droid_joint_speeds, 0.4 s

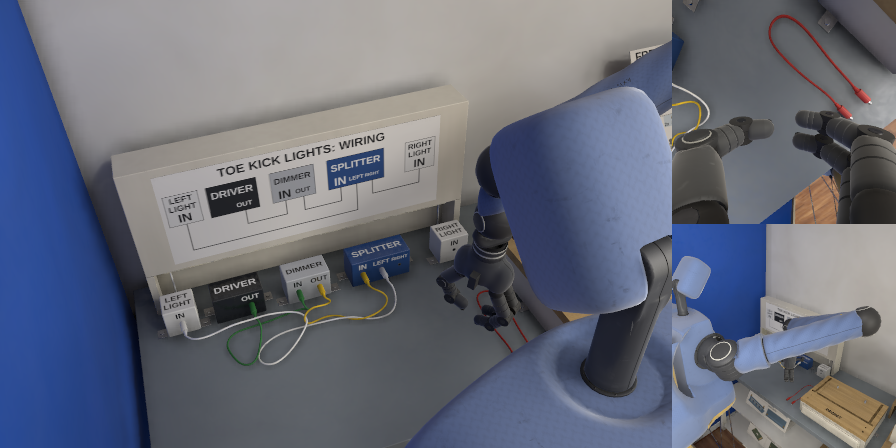R joints 117 47 -127 139 -65 -8 -33, 542 -240 90, 13 1 -99, -86 -49 -12, 23, tips 0 -23 159, 15 22 160, -15 22 160. Torso joints 631. Base. Camera -168 310 1030, 73 -28 -63, -40 -91 -6

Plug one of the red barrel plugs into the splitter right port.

[-0.03, 0.25, 0.03, 0.08, -0.13, 0.23, -1.38, 0.85, 0.000, 0.000, 0.000, 0.000, 0.000, 0.000, 0.000, 0.000, 0.000, 0.001, 0.000, 0.000, 0.000]
